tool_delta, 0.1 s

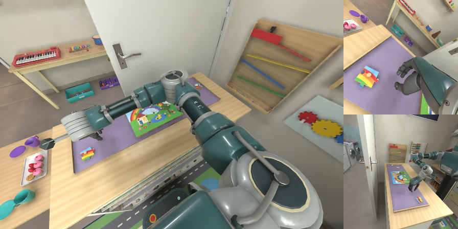R -342 483 257, 1 100 -1, -60 1 80, 20, tips 15 29 124, 24 64 125, 6 64 125, -10 40 66, -21 39 60. Base. Camera 540, 0 78 62, 100 0 0

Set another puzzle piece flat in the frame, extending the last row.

R551482499500500500499t500499500i500501500m500500500l500500500 B500500500
